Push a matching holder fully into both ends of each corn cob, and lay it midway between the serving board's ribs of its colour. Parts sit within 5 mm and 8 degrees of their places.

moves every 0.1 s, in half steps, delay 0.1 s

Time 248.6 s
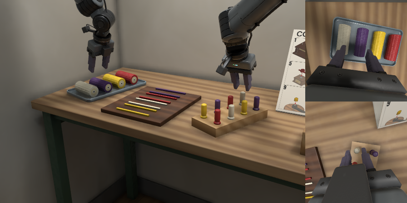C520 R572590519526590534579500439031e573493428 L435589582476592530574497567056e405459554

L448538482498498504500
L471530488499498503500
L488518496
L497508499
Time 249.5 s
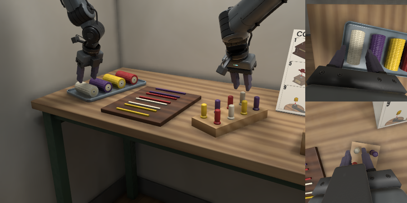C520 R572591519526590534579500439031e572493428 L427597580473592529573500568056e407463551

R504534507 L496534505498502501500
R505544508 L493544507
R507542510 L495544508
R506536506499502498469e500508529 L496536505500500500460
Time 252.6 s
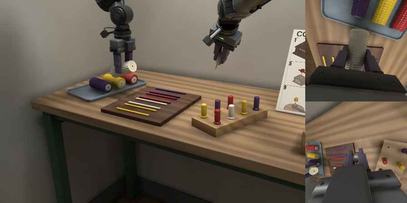C520 R551567537493582556575541449016e570491423 L472586570501600496565502576047e413470553

R438452545520494527500 L603480476479492483500
R440454544520494527500 L603480476481492481500
R440460544519494526500 L602480474481492481500
R445468540515494523500e495508522 L601480475481494481500
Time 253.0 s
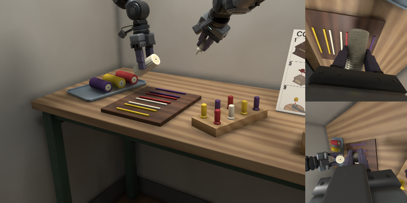C520 R537557547475570567567563460016e567492425 L496581564515597482561505579047e423478552

R456486531511496517500e495508522 L591482479482494483500
R468504521505498508500 L577484483484494487500
R480510510502500503500 L545490488490496492500
R492506505 L520496494
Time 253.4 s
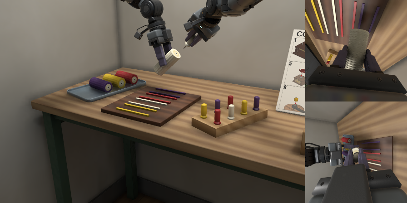C520 R530556552468564570562570465016e565493430 L512578560526592472558508581047e432483553

L506498498499500498500
R500502500
L498500501
hold
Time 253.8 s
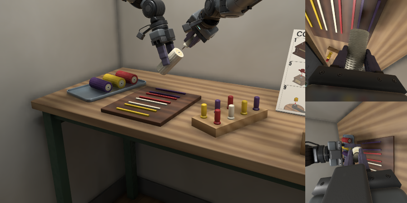C520 R529557552468564570562570465016e565493430 L513578560526592471559508581047e432483553

hold
hold
R498500504
R497504507
R492510510
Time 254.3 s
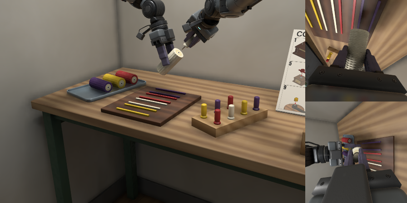C520 R529557553468564570562570465016e565493431 L513578560526592471559508581047e432483553

R488514510
R483518511 L500498500
R483520511 L502496499
R484520508 L505494497499500498500
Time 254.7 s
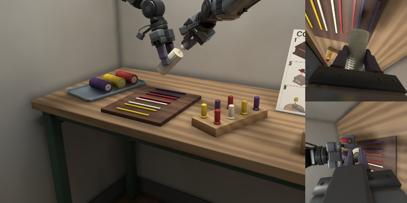C520 R526561555468564570562570465016e563494434 L513578560526592471558508581047e432483553

R484520508 L508490495498500497500
R481522508 L512488492497500495500
R477524505 L515484490495500492500
R479520504 L515484493
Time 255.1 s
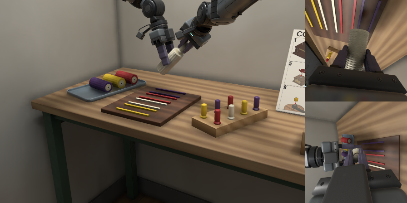C520 R524564557468563571562571465016e561495437 L513578560526592471558509581047e432483552

R481520503 L520482490
L524480489
hold
hold
R487514502 L519484492
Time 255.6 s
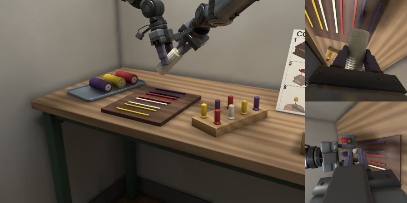C520 R523564557469563571562570465016e560495437 L512578560526592471558509581047e432483552

R491510501500498500500 L515488493497502495500
R494504502 L506492498499500498500
R498498501500500500515 L500498500500500500500
R498498501 L498500501
R500498500
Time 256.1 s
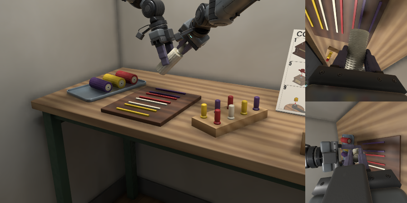C520 R523564557469563571562570465016e560495437 L512578560526592471558509581047e432483553

hold
L498500501
hold
hold
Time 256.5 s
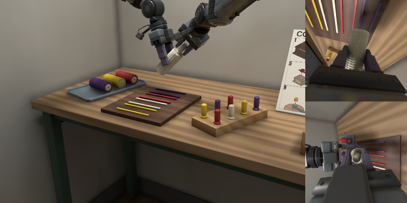C520 R523563557469563571562570465031e561494437 L512578560526592471558509581047e432483553

hold
R508490495
R517480489
R528468481
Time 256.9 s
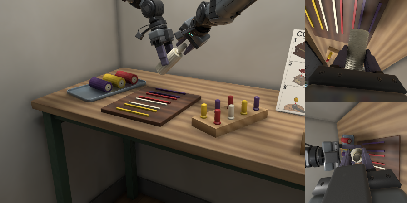C520 R525561556468563571562570465031e562494434 L512578560526592471558509581047e432483553

R537464473499500498500 L500500500500498500500
R536486460496500493500 L500500500500496500500
R529514445490502488500 L500500500497488502500
R530534428484504479500 L499500503492462505500e497508473
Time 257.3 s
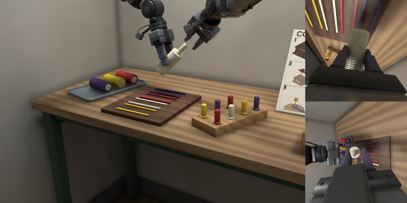C520 R533558547472568568565566462031e565492425 L512578560527592471554511584047e432483552

R534546413481504474500 L499502503485438510500
R536550405480504473500 L497506499477420513500
R538548404479504471500e506480458 L499506503474408512500
R536548405479504471500 L498504504470404510500
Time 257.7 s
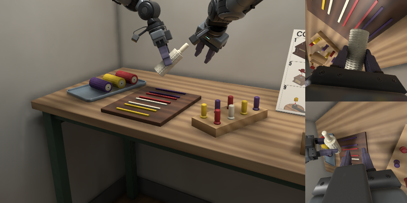C520 R541569527490581557575544451031e567487415 L512579560535590475497528596047e430485541

R538548404480504473500 L499504503466406510500
R539546406480504473500 L498506504463408510500
R539548406479504471500 L501506504462408508500
R537552407480504473500 L498504501459408507500
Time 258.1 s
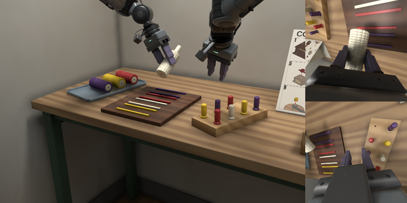C520 R549579505509589544581519444031e566483409 L511581561546587480435548559047e431488529

R534552413481504474500 L498504504457408507500
R528544437485504481500 L498506504454410503500e531512442
R514534462491504489500 L498504504452412503500
R506520484 L499504503449414502500
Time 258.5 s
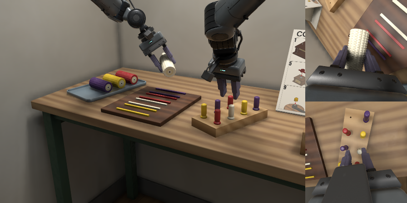C520 R555590490524591533581501441031e563483408 L511582562556581486418552475047e437490516

R503508498499500498500 L498504504448416501500
L499504503448420498500
L499504503451428498500
L499502503466450499500
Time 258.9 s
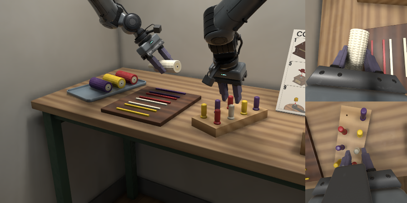C520 R555590490524591533581500441031e563483409 L511583562564577490447534423047e445492509

L499500503482474498500
L500500500492490498500
hold
hold
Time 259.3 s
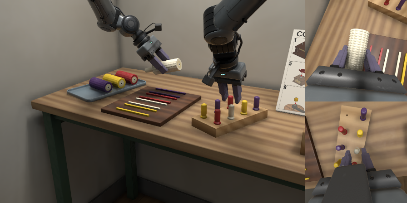C520 R555590490524591533581500441031e563483409 L511583562566575491457527414047e447492508

L500498500500500500500
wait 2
R500508500
R501518502
R503534505
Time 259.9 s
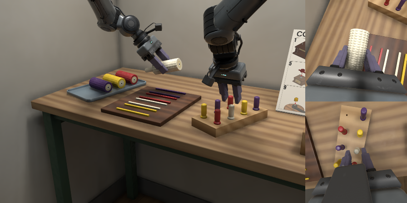C520 R555591490524591533581500441031e562484410 L511583562566575491457527414047e447492508

R505546508
R504544509
R502536506500500500469
R502524503
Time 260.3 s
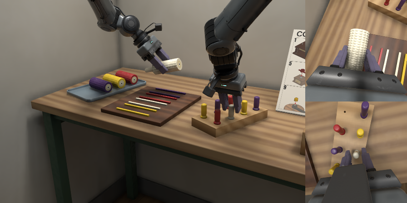C520 R556601492524591533581500441031e561487416 L511583562566575491457527414047e447492508

R501512502
L500500500
hold
hold
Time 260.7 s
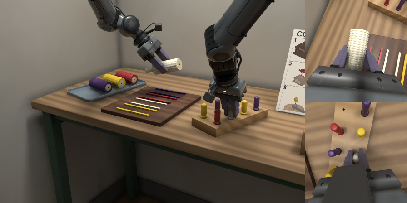C520 R557603492524591533581500441016e561488417 L511583562566575491457527414047e447492508

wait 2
R500488500e508498495
R500470500e511492483
R499442498e510484467
R500422500e510478457
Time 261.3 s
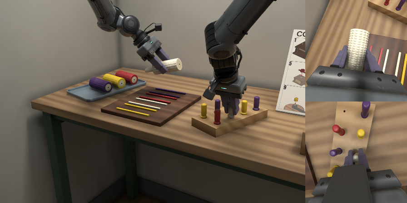C520 R557598492524591533581500441016e563486413 L511583562566575491457527414047e447492508

R499426503501500502500e512480464
R496440512503500505500
R491464530509500513500
R485486543515500523500
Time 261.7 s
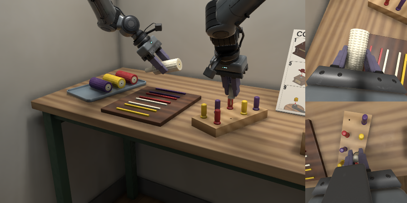C520 R555583495519591536580506441016e566482407 L511583562566575491457527414047e447492508

R483492551519500528500
R480492554518500531500
R478492555519500533500
R478492557521500532500
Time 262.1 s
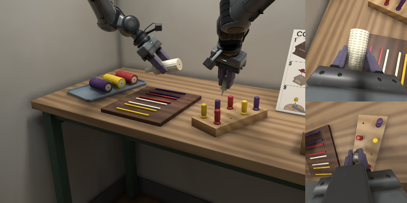C520 R552581505502589546577529443016e570483408 L511583562566575491457527414047e447492508

R479492556519500533500
R479492556519500533500
R482490557519500533500
R481490555519500533500
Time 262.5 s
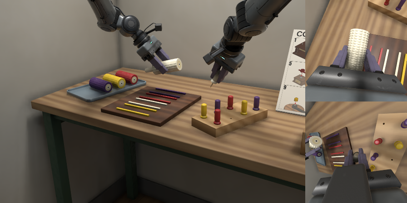C520 R546579519479577560564558450016e573486413 L511583562566575491457527414047e447492508

R481488555521500532500
R481488555521500532500
R483488554519500533500
R483488554518498531500
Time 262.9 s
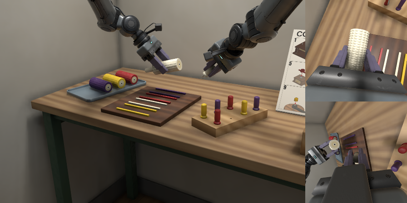C520 R543577530464562570549576459016e575490422 L511583562566575491457527414047e447492508

R483488554520498530500
R483488554520500530500
R480488554517500530500
R478490550516500528500
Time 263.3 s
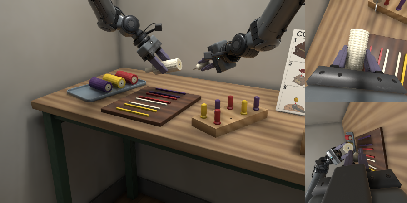C520 R538574543450538578527592472016e576494435 L511583562566575491457527414047e447492508

R476496540512500518500
R474502529507500510500
R479504516
R488504508
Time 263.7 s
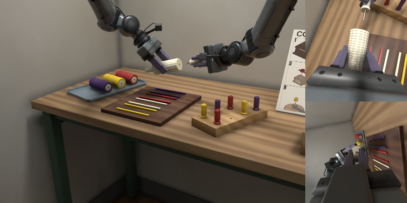C520 R533574550446528580517596478016e574496445 L511583562566575491457527414047e447492508

hold
hold
hold
R501500502
R502500503
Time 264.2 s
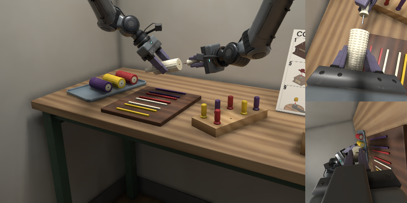C520 R532574551447528580518596478016e574496445 L511583562566575491457527414047e447492508

R502500503
R501500504
R497502507
R493502507
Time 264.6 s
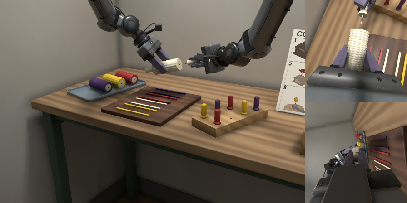C520 R532574552447528580518596478016e574496447 L511583562566575491457527414047e447492508

R487504509
R482506509
R480506513 L502498499
R480506513 L503498498
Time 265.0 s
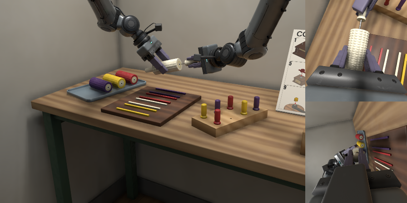C520 R529575554446528580518596478016e572497450 L511583563565575491457527414047e447492508

R480506513 L509496492
R477506513 L512494490497502495500
R475506514 L515494490
R473508513 L518492488497504492500
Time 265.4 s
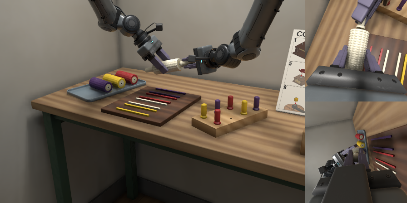C520 R526576556446528580517596478016e570497453 L511583562566575491458527413047e448492507

R476506511 L518492488497504492500
R475504509 L521490484496504491500
hold
L525490484
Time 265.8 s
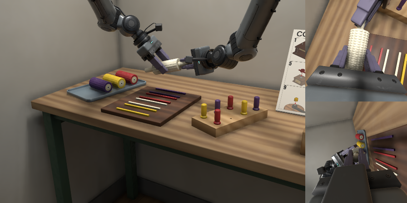C520 R525577556447528580518596478016e569497454 L510583563565575492458527414047e447492507

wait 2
R483502506 L520492487497504492500
R489502505 L515494490497502495500
R495500503 L507496496498500497500
R501498502500500500515 L500498500500500500500
R503500501 L498500501
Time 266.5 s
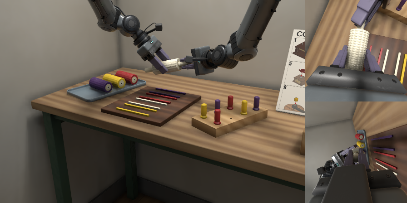C520 R525577556447528580518596478016e569497453 L511583562565575492458527413047e447492507

R503500501
hold
hold
hold
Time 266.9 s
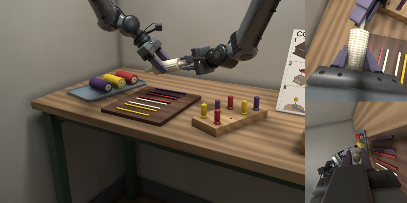C520 R525577556447528580518596478031e570497453 L511583563565576491458527413047e447492507

hold
hold
R512496492
R523492485
R540490474 L500498500
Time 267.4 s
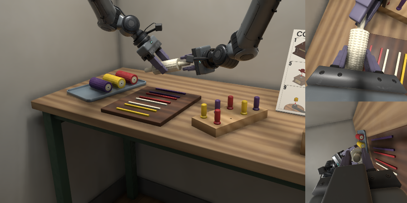C520 R527576555447528580518596478031e571497451 L510583563565576491458527413047e447492507

R547486469499500498500e533496455 L497500499
R537492469495500492500 L489502486499502506500
R518504469492500484500 L478506469497504514500
R505512463487500477500 L458512446495506522500
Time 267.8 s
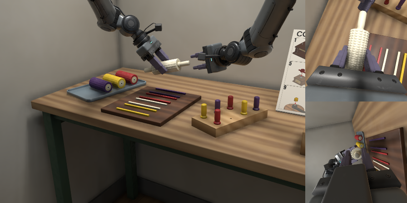C520 R535574549448533579522594475031e575496440 L509584560562578490456525414047e446492505

R508514457484500472500 L441518428492508529500
R510514453482500469500 L435524418492510532500
R511514455482500469500 L440526422492510532500
R509514456482500469500 L451528439492508524500
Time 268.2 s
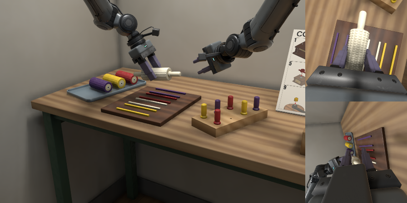C520 R537577539458553574542584464031e574493428 L496588544543589482446509416047e441487496

R511514455482500469500 L466526458495506518500
R511512455482498469500 L482516480
R513512454481498467500 L494508494
R511514455481500467500
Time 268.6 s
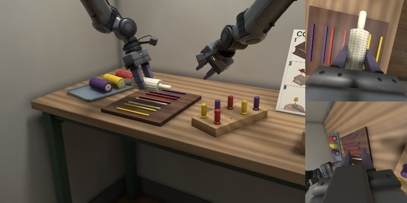C520 R540581527474573563563562453031e571490420 L490593536532592478443500418047e440486494

R511514455482500469500
R513512454482500469500
R514510452482500469500
R510510453482500469500
